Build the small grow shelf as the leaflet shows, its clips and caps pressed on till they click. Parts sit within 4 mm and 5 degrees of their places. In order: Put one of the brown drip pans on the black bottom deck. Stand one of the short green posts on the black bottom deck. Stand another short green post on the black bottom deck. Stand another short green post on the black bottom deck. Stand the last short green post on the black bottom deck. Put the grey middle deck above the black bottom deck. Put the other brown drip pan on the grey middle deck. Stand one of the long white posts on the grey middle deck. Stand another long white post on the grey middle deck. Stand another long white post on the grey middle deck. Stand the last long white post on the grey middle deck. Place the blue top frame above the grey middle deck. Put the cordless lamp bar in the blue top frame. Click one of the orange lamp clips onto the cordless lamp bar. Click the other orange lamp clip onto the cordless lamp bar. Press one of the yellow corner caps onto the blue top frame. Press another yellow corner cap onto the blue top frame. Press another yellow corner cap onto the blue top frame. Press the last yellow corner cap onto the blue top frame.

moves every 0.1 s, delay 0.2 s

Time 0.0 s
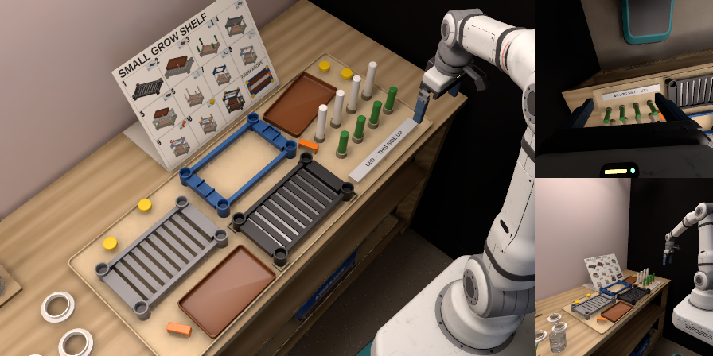C556 R598757473500600499424500435110e607657391

hold
B504500502
B514500508
B525500517
B532501526
B535501531
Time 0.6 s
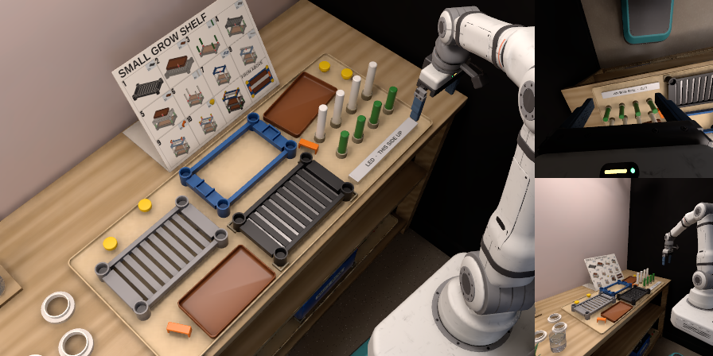C556 R595757476500600500424500435110e605657393

B533501531
R499500500 B524502526
B512502517
hold
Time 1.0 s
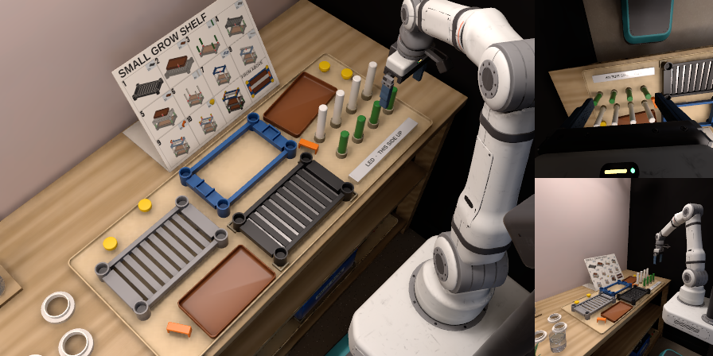C556 R578758485500600499428500430110e594657403

hold
R501500500
hold
hold
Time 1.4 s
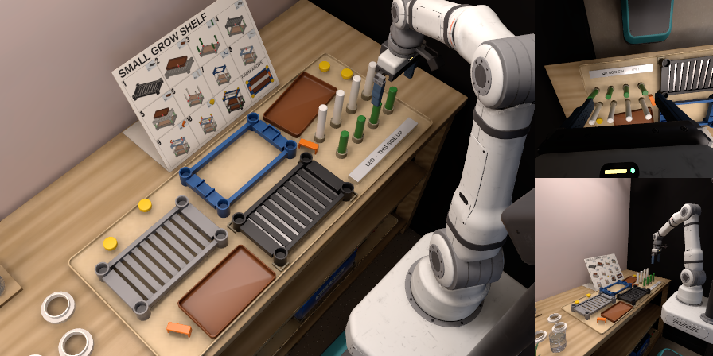C556 R575757486500600499429500429110e591657405

hold
hold
R499497501 B500500500
R498493501500501500460
R494492504500504500460
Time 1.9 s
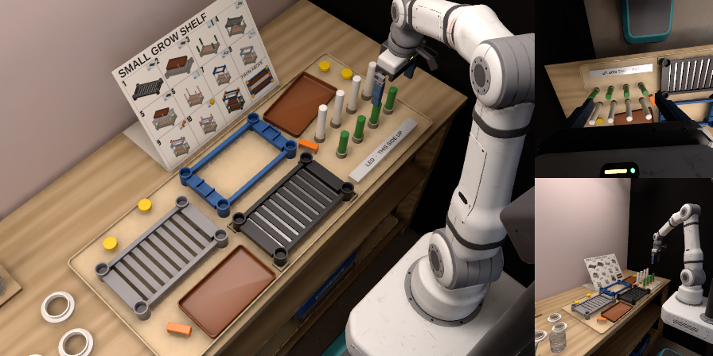C556 R575758486500600499429500429110e591657405

R489494508500508500460
R481498514500512500460
R473501519500516500460
R470504522500519500460
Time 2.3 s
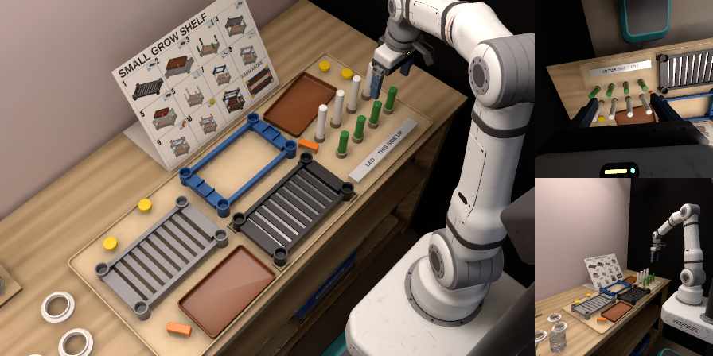C556 R573755488500600499425500434089e590657406

R470506522500519500460
R471508521500519501461
R471508521501519501500
R470509521501519500500
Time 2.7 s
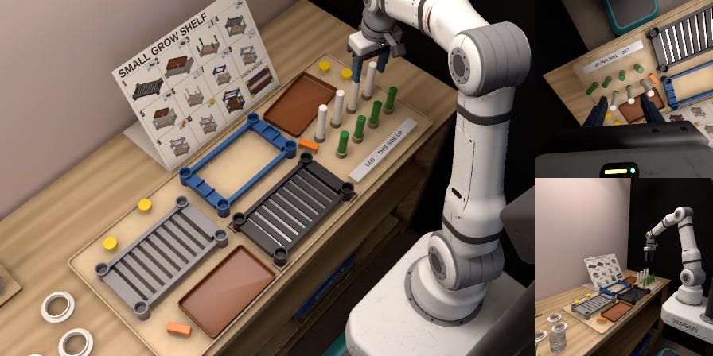C556 R561756497500600499410500456053e585661416

R470509521500519500500
R470510521500519501500
R471510521501519501500
R471510521501518500500
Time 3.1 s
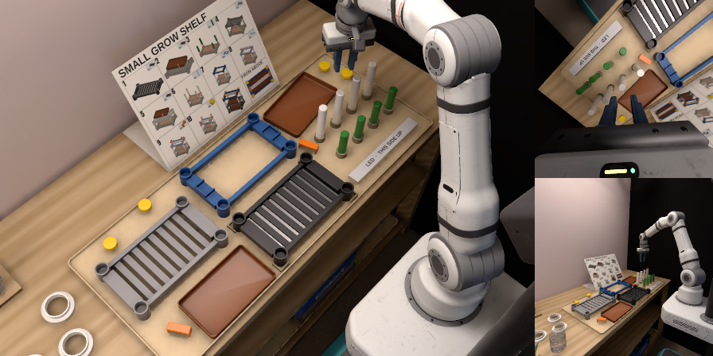C556 R548760506500600499401500484023e578667426

R471511521500518500500
R470512521500519501500
R470511521501519501500
R470512521501519500500
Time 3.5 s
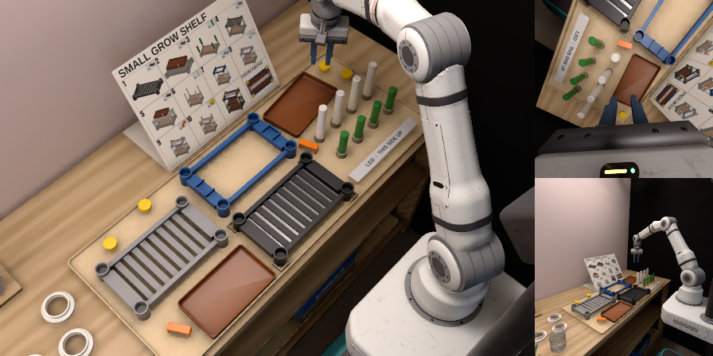C556 R535765516500600499401500512023e570675436

R471514521500519500500
R471517522500519500500
R473519520500518500500
R480522514501513501500
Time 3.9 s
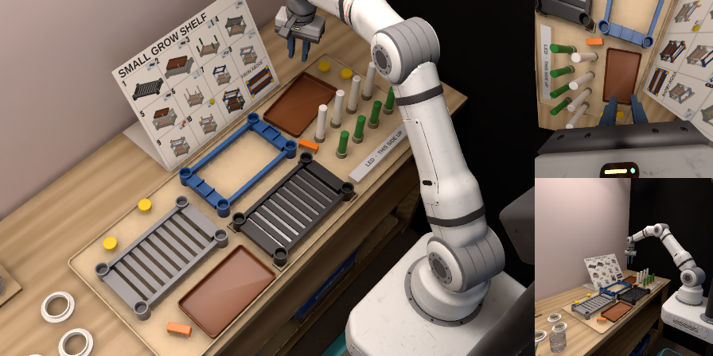C556 R522770525500600500408500540023e562687445

R489526508501507501500
R496536503
R498547501
R499548500
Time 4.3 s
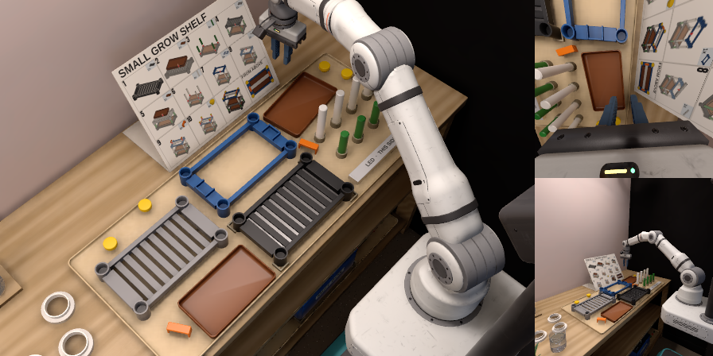C556 R513780532500600500418500558023e555699452

R501540499
R501528500
R500518500
R500509500
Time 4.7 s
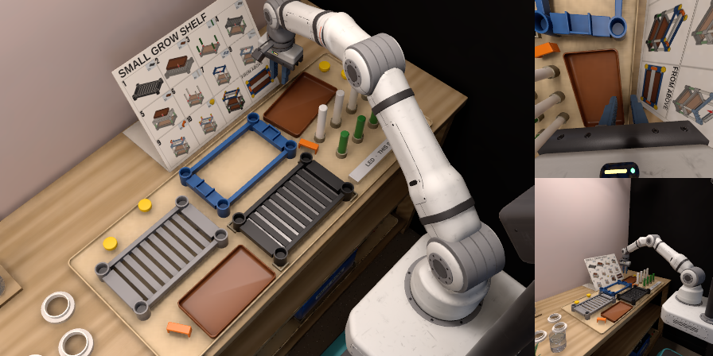C556 R512800532500600500418500558023e553706456

hold
R501500500
hold
R501501500
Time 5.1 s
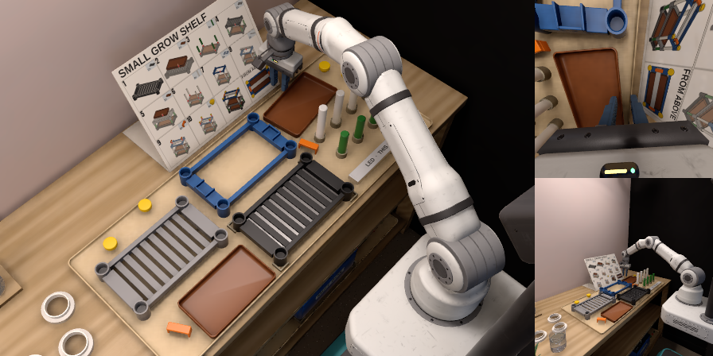C556 R512805532500600500418500558023e552708457

R503507501
R507514503499501500500
R508516503
R506514502
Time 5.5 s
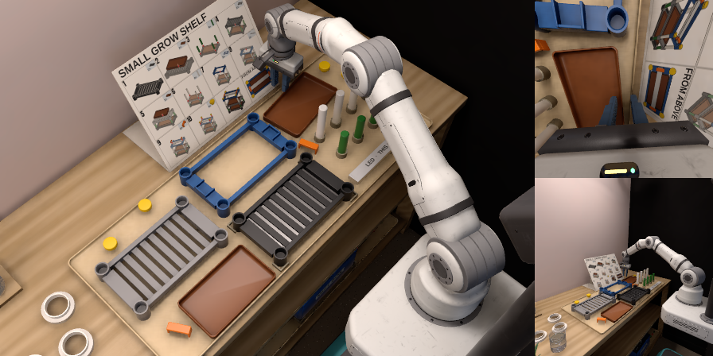C556 R513806532500600500418500558023e553709457

R503513501
R501512500
R500508500
hold
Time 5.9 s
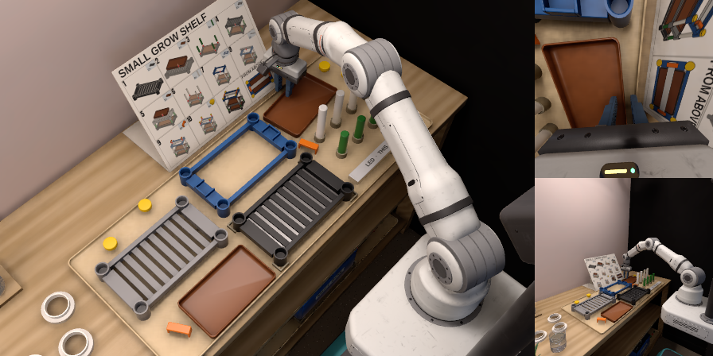C556 R515813533500600499419500558023e553712459

hold
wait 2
R501499500500500500494
hold
hold
